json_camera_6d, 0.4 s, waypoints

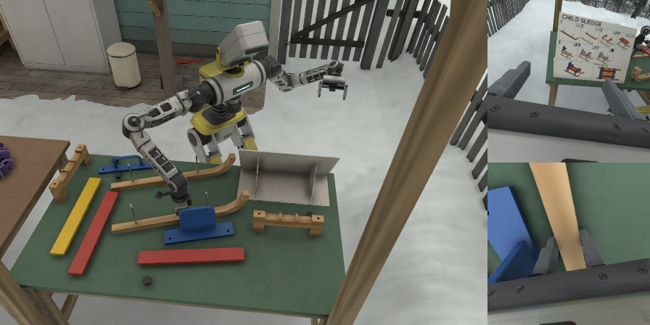R -262 227 1617, -3 72 70, -23 -68 69, 34. L 436 -330 1873, -22 80 -56, -97 -15 17, 110. Base. Camera 1318, 2 -72 -69
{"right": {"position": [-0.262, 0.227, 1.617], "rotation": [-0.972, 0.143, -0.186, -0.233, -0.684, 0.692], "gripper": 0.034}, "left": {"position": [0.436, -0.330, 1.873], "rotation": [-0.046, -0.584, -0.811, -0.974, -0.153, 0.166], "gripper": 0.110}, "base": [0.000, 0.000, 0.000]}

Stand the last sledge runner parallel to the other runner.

{"right": {"position": [-0.268, 0.228, 1.615], "rotation": [-0.972, 0.143, -0.186, -0.233, -0.682, 0.693], "gripper": 0.024}, "left": {"position": [0.436, -0.330, 1.873], "rotation": [-0.046, -0.584, -0.810, -0.974, -0.153, 0.166], "gripper": 0.110}, "base": [0.000, 0.000, 0.000]}
